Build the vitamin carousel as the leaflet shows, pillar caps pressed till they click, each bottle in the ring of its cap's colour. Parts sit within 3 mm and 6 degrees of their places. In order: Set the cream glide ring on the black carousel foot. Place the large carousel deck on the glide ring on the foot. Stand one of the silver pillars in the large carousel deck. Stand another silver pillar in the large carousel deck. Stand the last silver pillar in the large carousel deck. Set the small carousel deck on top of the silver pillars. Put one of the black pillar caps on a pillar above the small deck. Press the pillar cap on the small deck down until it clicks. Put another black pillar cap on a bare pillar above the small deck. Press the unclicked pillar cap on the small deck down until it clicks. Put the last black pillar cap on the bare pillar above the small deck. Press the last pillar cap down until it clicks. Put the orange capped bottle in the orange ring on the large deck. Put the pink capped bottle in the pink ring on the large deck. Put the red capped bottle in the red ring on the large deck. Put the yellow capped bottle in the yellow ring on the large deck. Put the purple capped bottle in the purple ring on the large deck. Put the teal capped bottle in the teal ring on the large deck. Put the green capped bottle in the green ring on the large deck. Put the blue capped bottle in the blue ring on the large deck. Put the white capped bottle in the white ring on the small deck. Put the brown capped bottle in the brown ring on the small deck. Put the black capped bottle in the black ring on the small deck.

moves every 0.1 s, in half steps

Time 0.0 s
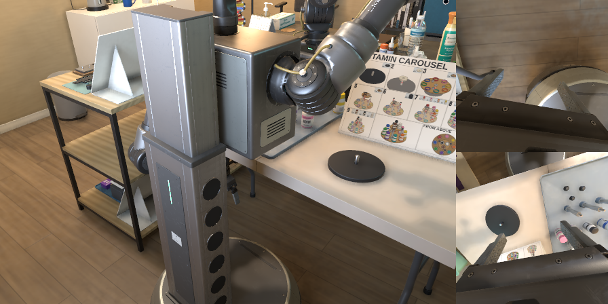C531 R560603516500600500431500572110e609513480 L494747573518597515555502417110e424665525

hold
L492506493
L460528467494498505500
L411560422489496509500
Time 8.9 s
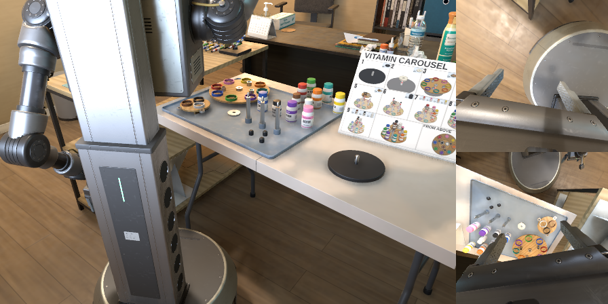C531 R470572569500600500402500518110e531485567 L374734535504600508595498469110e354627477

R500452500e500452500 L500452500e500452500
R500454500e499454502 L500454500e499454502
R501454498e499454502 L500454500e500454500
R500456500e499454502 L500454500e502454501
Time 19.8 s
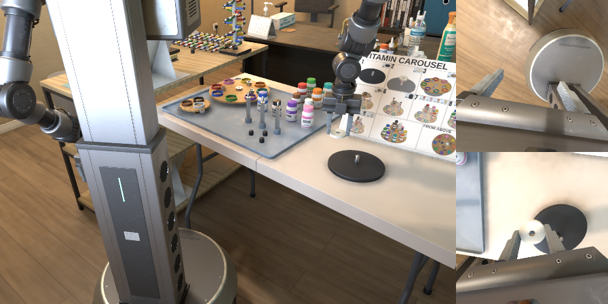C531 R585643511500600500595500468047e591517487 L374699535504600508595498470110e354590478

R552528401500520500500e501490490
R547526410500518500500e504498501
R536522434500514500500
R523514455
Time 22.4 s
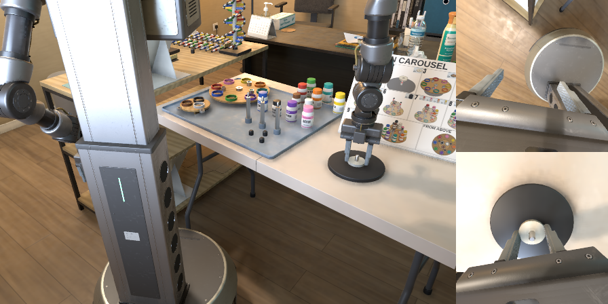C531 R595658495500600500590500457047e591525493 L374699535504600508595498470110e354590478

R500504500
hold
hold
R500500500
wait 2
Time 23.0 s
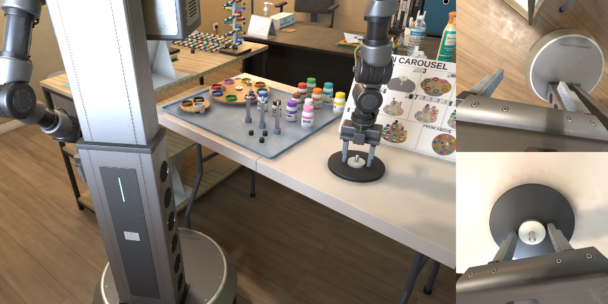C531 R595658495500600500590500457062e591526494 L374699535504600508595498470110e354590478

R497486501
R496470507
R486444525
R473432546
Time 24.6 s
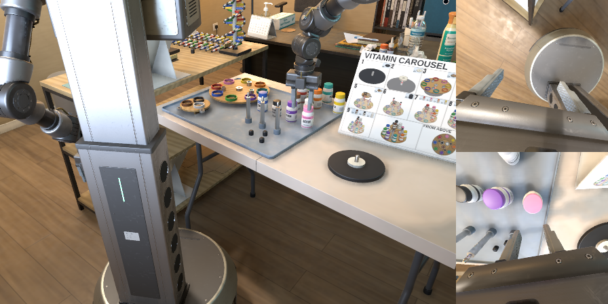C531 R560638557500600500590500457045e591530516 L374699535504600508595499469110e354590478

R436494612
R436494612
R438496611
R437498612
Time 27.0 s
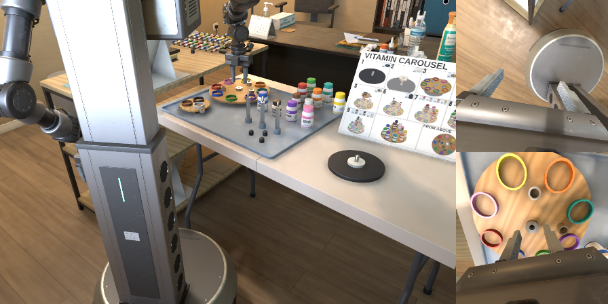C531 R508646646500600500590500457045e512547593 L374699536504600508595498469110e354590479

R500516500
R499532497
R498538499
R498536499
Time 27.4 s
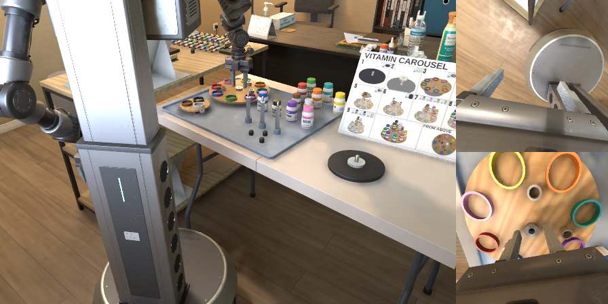C531 R508652646500600500590500457045e504552592 L374699536504600508595498470110e354590479

R499522502
R502512501
hold
hold
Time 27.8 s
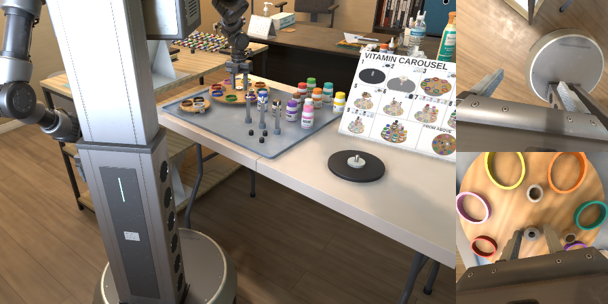C531 R508655646500600500590500457045e501555591 L374699535504600508595499470110e354590479

R499500502500500500471
hold
hold
hold
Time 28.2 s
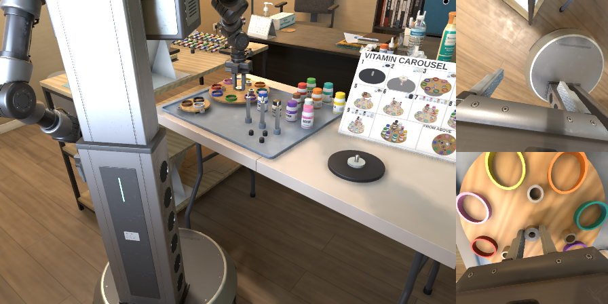C531 R508655646500600500590500457030e501555591 L374699536504600508595498470110e354590479

hold
hold
R501498498
R501488498e529478509
R503472497
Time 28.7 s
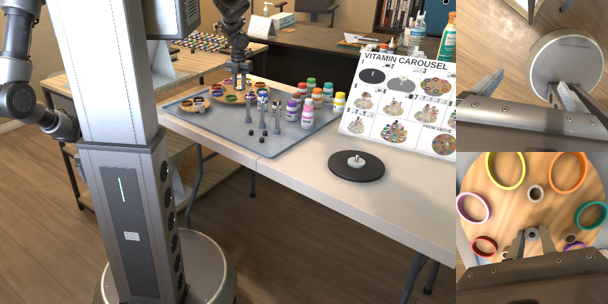C531 R508654646500600500590500457030e502554591 L374699536504600508595498470110e354590479

R504442493500506500500
R507414485500512500500
R516398469501518503500
R526396450501522503500
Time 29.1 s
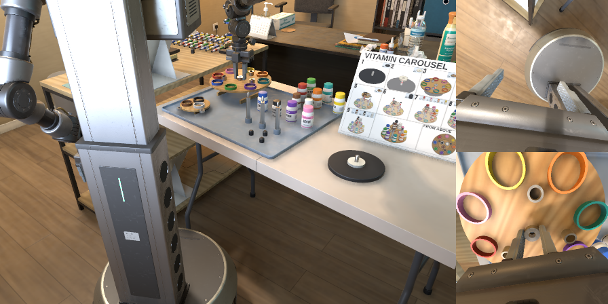C531 R509641644500600500587500451030e524541592 L374699536504600507595498470110e354590478

R539410428499528502500
R547426412497530501500
R553450399497530501500
R557466392497530501500
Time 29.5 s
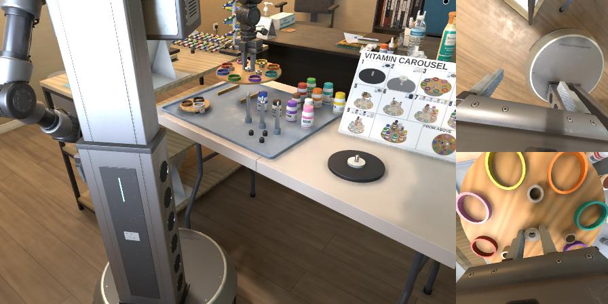C531 R519626627500600501575501434030e549533583 L374699536504600508595498470110e354590478

R558480388497530501500e600488422
R559486384497530501500e593488418
R559490384498528499500
R559492386498528499500
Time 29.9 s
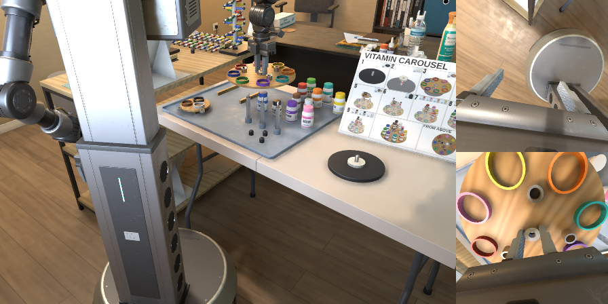C531 R531623606500600501561501421030e568531567 L374699536504600508595498470110e354590478

R559494386497530501500
R558494388497530501500
R561496387497530501500
R560496389500528500500
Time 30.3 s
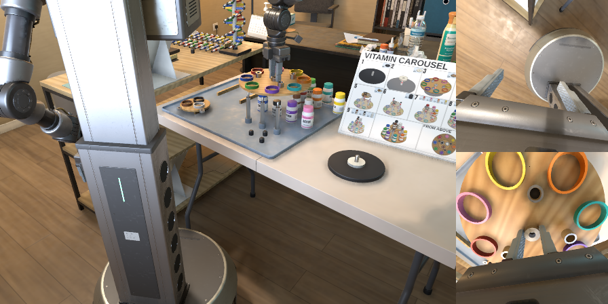C531 R543623585500600500544500410030e581530548 L374699536504600508595498470110e354590478

R559496391500528500500
R559496393500528500500
R559498391497530501500
R559500391498530499500
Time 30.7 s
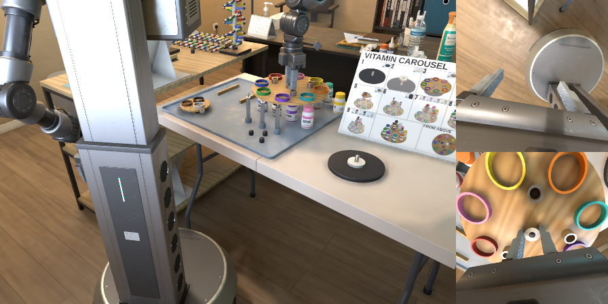C531 R553623567500600501529501404030e589527526 L374699536504600508595498469110e354590478

R559500391498530499500
R559502391500528500500
R561502391500528500500
R561504391500528500500
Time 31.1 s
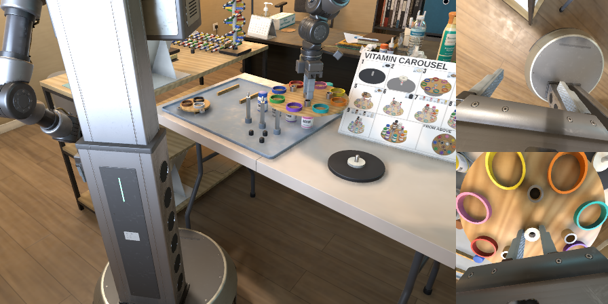C531 R564623546500600501510501400030e592521503 L374699536504600508595499469110e354590478

R559504391498528499500
R559506391498530499500
R560508395500530500500
R561510391500530500500
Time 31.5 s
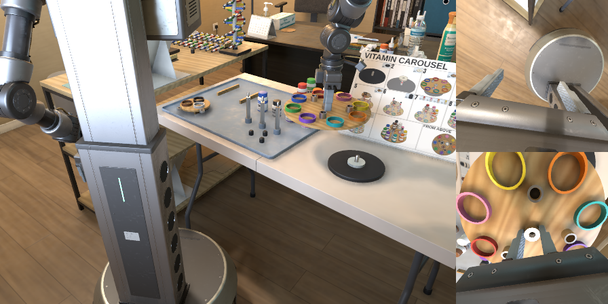C531 R577626524499600500488500401030e590511485 L374699536504600508595499470110e354590478

R561514393500528500500e480464431
R559520393498528499500
R556536400500528500500
R553550405498528499500
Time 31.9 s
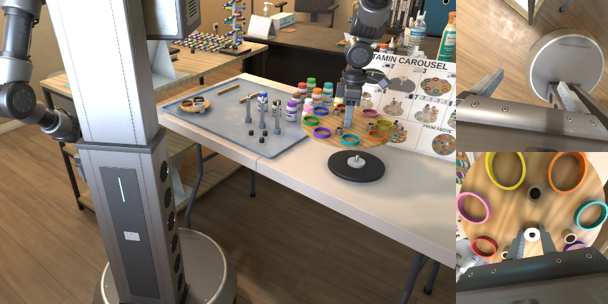C531 R589631504499600501470500405030e587506474 L374699535504600508595498470110e354590478

R545568424499526497500
R531578447499522497500
R517570472500514500500
R506550487500508500500
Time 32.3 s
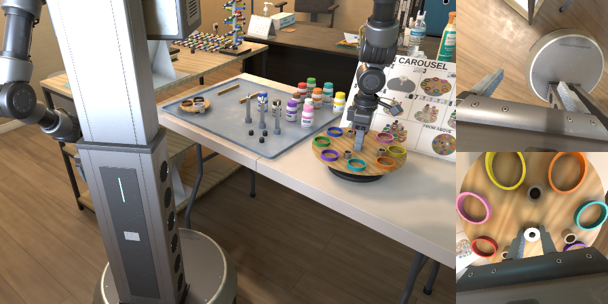C531 R595645494499600500457500410030e589513482 L374699536504600508595499470110e354590478

R501524498
R496508499
hold
hold
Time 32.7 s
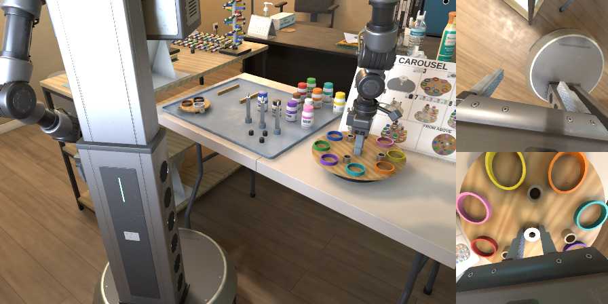C531 R594648494500600500457500410030e590516485 L374699535504600508595499469110e354590478

hold
hold
R501500503
R503502503
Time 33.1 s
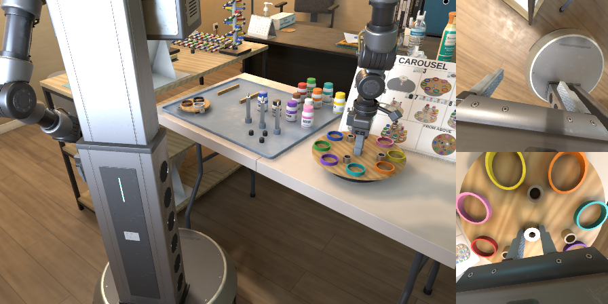C531 R595648494500600500457500410030e590516485 L374699536504600508595499469110e354590479

R502506501
R500508500
R500510500
R500510500
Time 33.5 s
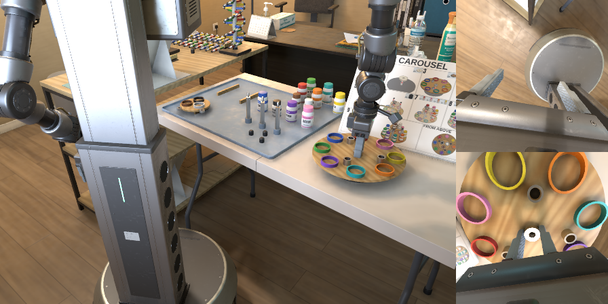C531 R595650495500600500457500410030e591517487 L374699535504600508595499469110e354590479

R500510500
R498510499
R500510500
R500510500
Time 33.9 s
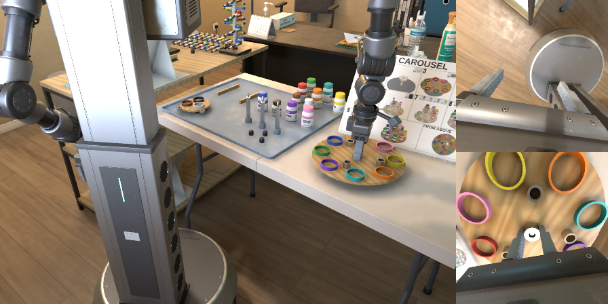C531 R595653495500600500457500410030e591520489 L374699536504600508595499469110e354590479

R500512500500500500511
hold
hold
hold
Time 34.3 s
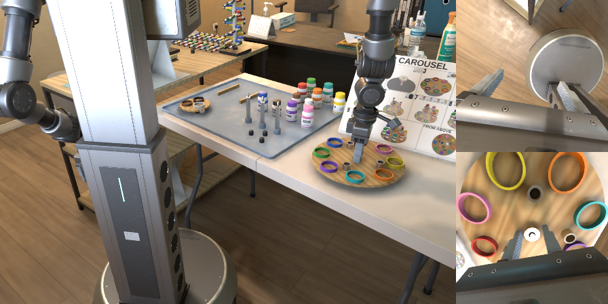C531 R595654494500600500457500410041e591521491 L374699535504600508595498470110e354590478

hold
hold
R495488503
R488476511
R470460530500504500500
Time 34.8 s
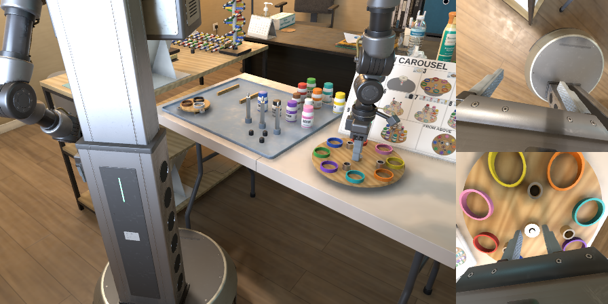C531 R594651496500600500457500410041e591519489 L374699536504600508595499470110e354590479

R448452551500508500500
R430448568500510500500
R421452578500510500490
R417458583500512500500
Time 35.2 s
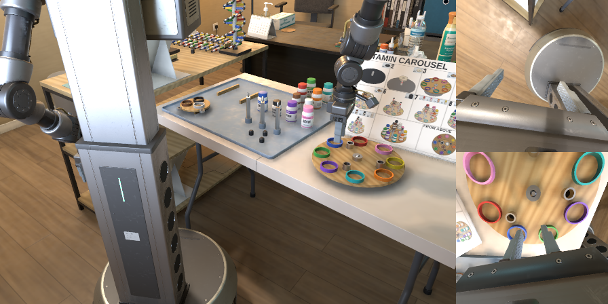C531 R581642508500600500451500413031e590514485 L374699535504600508595498470110e354590479

R417462585499512502500
R416464587499512502500
R416464587500510500500
R417466589500510500500
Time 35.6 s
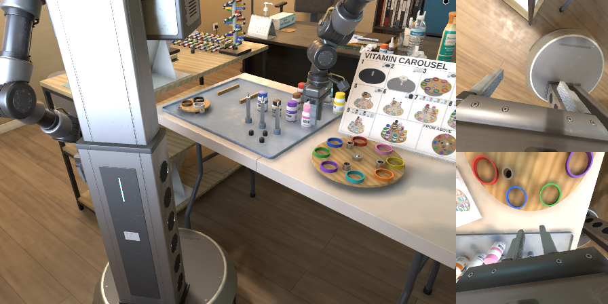C531 R565635524500600500444500417031e591517490 L374699535504600508595499470110e354590478

R417466589500510500500
R419468592499512502500
R421470593500512500500
R426474588498512499500
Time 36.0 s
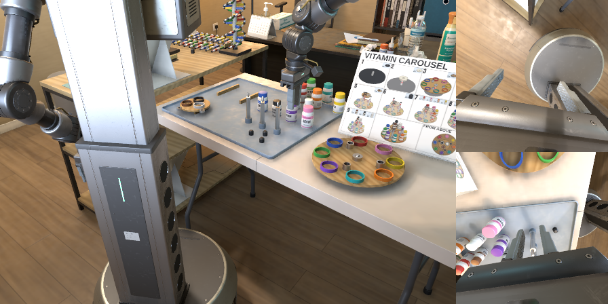C531 R550629542500600501439500421031e592524507 L374699535504600508595499469110e354590478

R431476581498510499500e484542612
R448484559e484530585
R465492539500504500500
R484498518
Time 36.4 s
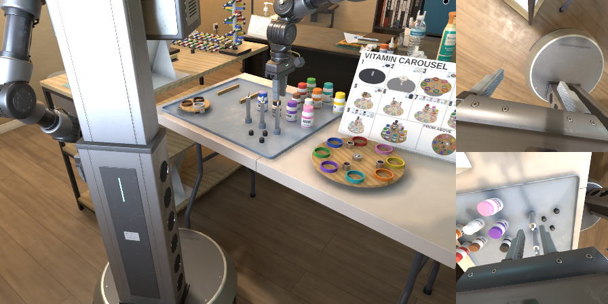C531 R540626552500600500435500424031e589530525 L374699536504600508595498469110e354590478

hold
hold
hold
R501510498
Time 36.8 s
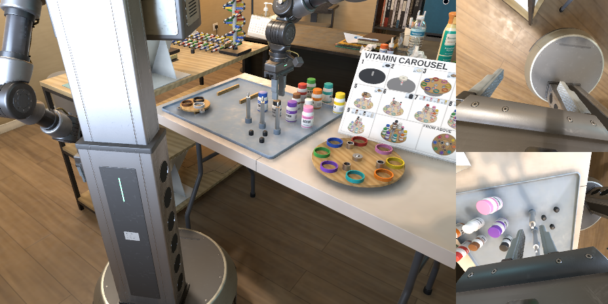C531 R540626553500600500435500424031e589531526 L374699535504600508595498469110e354590478

R501524498
R501548498
R501568498
R501578498
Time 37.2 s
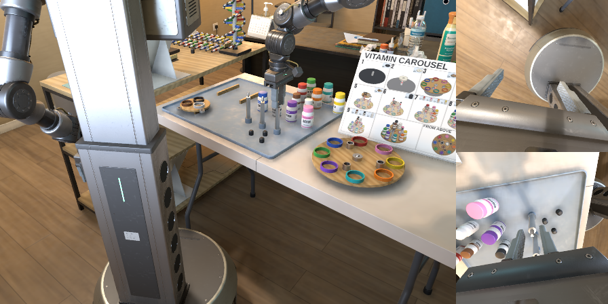C531 R540636552500600500435500424031e588535527 L374699535504600508595498470110e354590478

R500574500
R500556500
R500534500
R500516500
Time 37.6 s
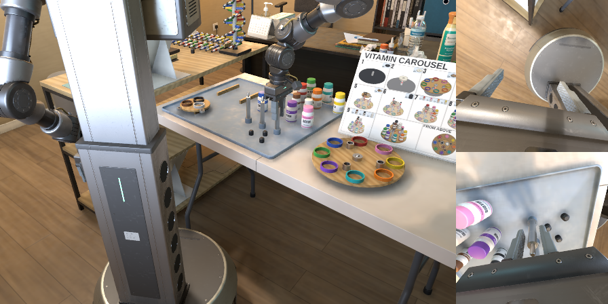C531 R540646552500600500435500424031e586541527 L374699536504600508595498470110e354590478

hold
hold
R500498500500502500470
hold
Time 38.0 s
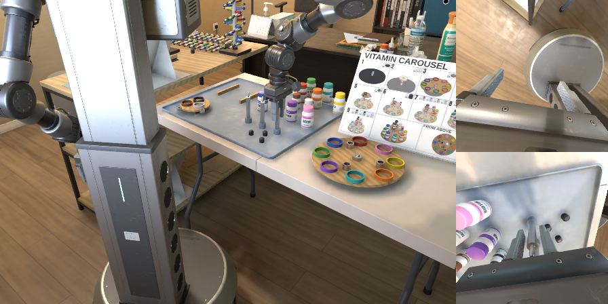C531 R540646552500600500435500424028e585541527 L374699536504600508595498470110e354590478

hold
hold
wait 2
R500498500
R500486500
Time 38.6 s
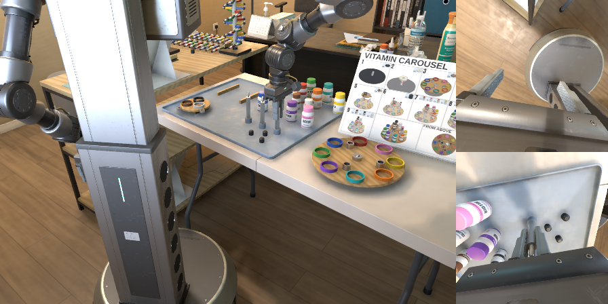C531 R540646552500600500435500424015e586541527 L374699536504600508595498470110e354590478

R500468500
R503436497e513462492
R510414488e521444479
R529412467
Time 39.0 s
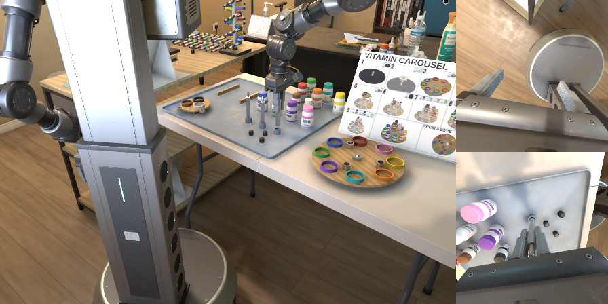C531 R541638552500600500435500424015e588535525 L374699536504600508595499470110e354590479

R551432445
R573462422
R582488413
R588506406
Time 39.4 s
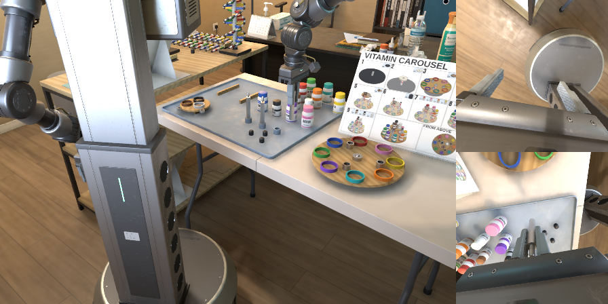C531 R551627541500600500435500424015e592523505 L374699536504600508595498469110e354590479

R588510408
R588510408
R588508406
R588508406
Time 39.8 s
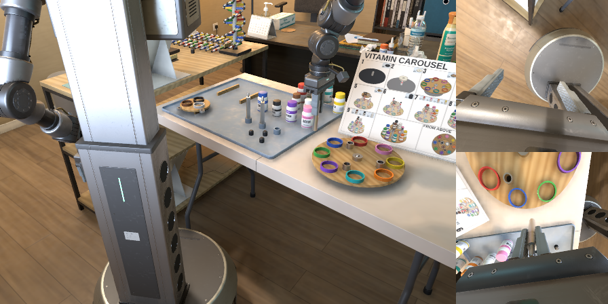C531 R570629521500600500435500424015e590512485 L374699536504600508595498470110e354590479

R588510406e482458436
R588510406e482466444
R587508410
R588508408500500500500
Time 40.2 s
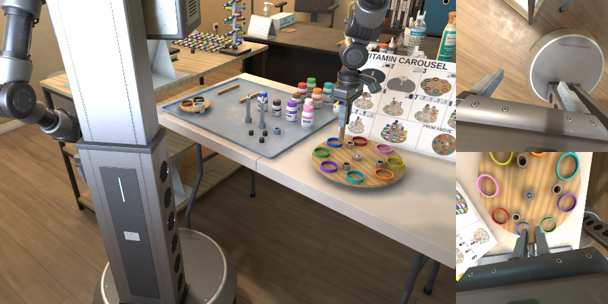C531 R586631504500600500435500424015e587505475 L374699535504600508595498470110e354590479

R588508406
R584510413
R575510421
R556508442
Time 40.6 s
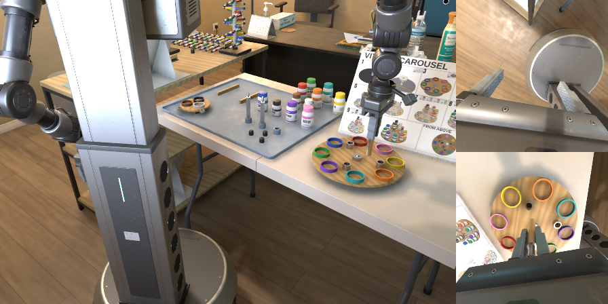C531 R603633487499600500435500424015e586504473 L374699535504600508595498470110e354590479

R535506461
R516504482
hold
hold
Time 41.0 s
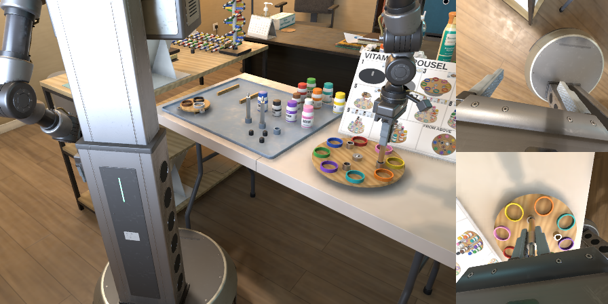C531 R608634482500600500435500424015e587505474 L374699535504600508595498469110e354590479

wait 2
R499500502
R501502503
R503506505
R503508503
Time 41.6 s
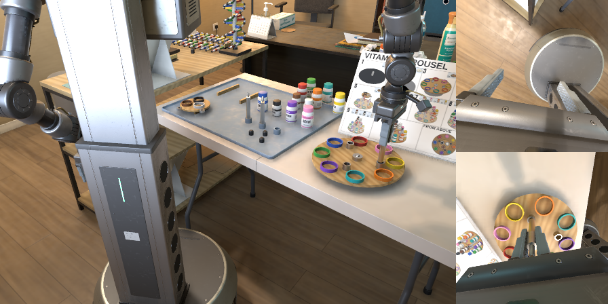C531 R608634482500600500435500424015e587505474 L374699535504600508595498469110e354590479

R501510503501500498500
R502512501
R499512502
R500512500
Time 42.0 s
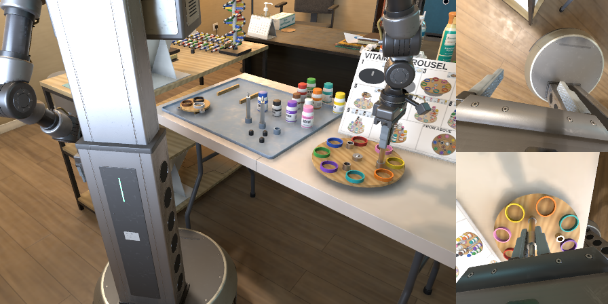C531 R608636483501600500435501424015e588507476 L374699535504600508595498469110e354590479

R500512500
R500512500
R500512500500500500511
R500510500
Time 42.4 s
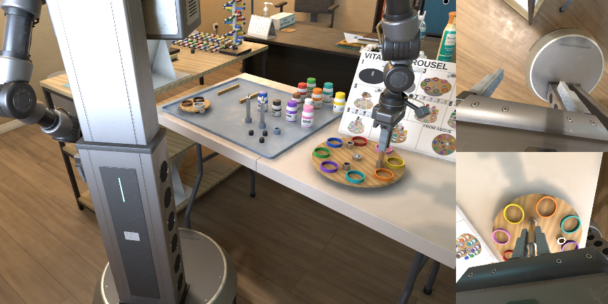C531 R608639483501600500435501424015e588509478 L374699535504600508595499470110e354590479

Re502506513
hold
hold
hold
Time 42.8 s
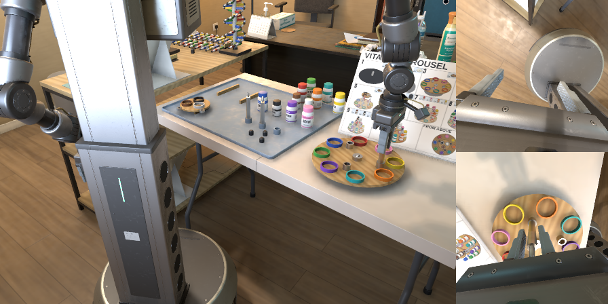C531 R608640483501600500435501424026e589509479 L374699536504600508595498470110e354590478

R498500499
hold
hold
hold
R500486500
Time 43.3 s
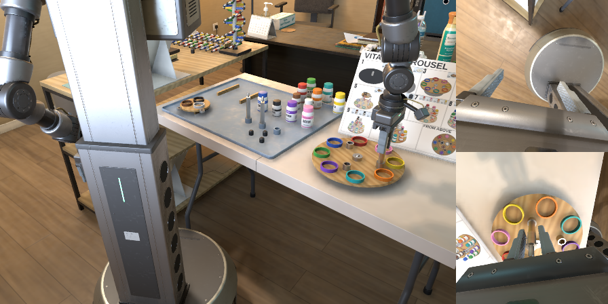C531 R608640483501600500435501424026e589509479 L374699535504600508595498470110e354590478

R500470500
R497442501
R491426508
R472426529
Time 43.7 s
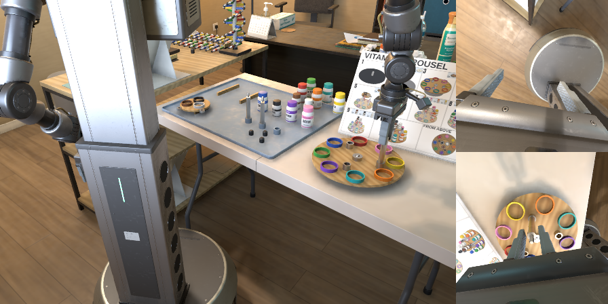C531 R607631483501600500435501424026e586502473 L374699535504600508595499469110e354590478

R450444551
R431470573
R421490584499500502505
R416502589
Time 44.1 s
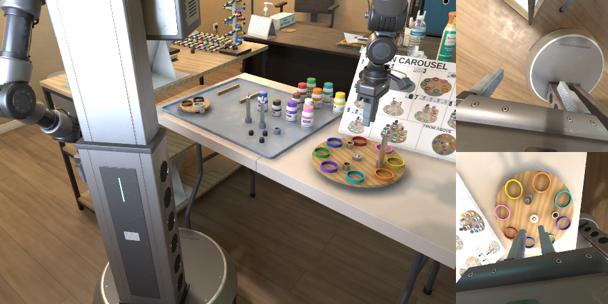C531 R596623495501600500435501424029e585497471 L374699535504600508595498470110e354590478

R416504589
R414502588
R414502586
R414502588
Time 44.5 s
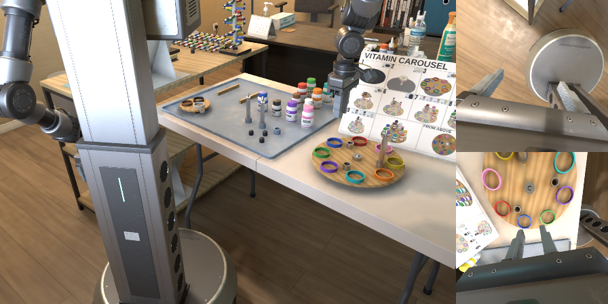C531 R580624511500600500435500424031e588502477 L374699535504600508595499470110e354590478

R416502589
R416502589
R416502589
R414504588
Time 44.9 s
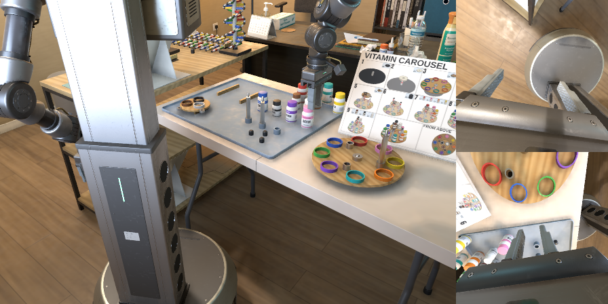C531 R564624528500600500435500424031e591514490 L374699535504600508595499469110e354590478

R414502588
R414502588e499576617
R416502587e489568629
R416502589
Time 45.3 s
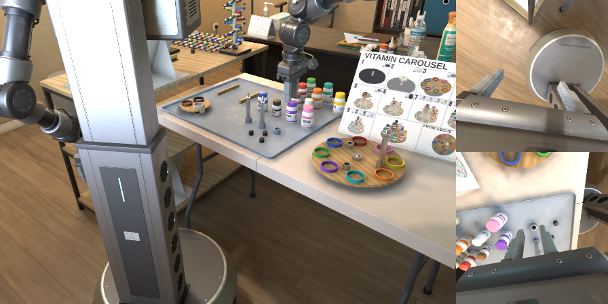C531 R547625545500600500435500424031e591528511 L374699535504600508595499469110e354590478

R416504589
R420504582500500500500e461536637
R427504573e459510630
R447504555e466492602
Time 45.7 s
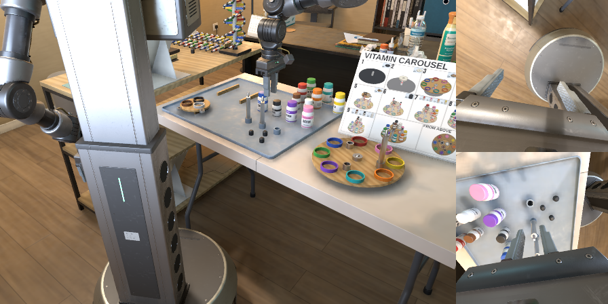C531 R532625560500600500435500424031e584536537 L374699536504600508595499470110e354590478

R466504535
R485504514
hold
R500500500
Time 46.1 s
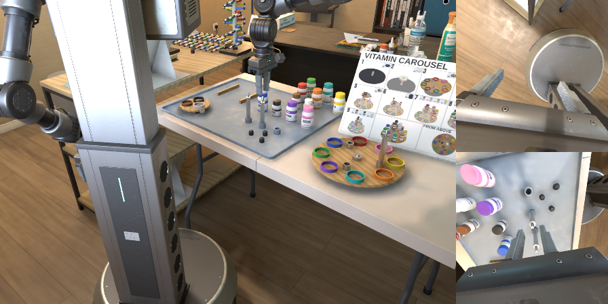C531 R528626565500600500435500424031e581535545 L374699536504600508595498470110e354590479

hold
hold
R500510500
R501524498
